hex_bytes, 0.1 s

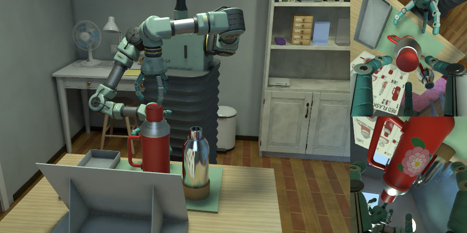R -75 612 1383, 15 0 -99, 99 0 15, 142, tips 0 -96 138, 83 48 138, -83 48 138. L -78 427 1291, 0 100 0, 61 0 79, 80, tips 0 48 147, 41 -24 146, -41 -24 147. Base. Camera 778, 0 36 93, 100 1 0

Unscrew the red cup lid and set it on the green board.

87C8118A07E77FC80500080080080080080080080080080080580C81B8008008006F9800800800800800800800800800800800800
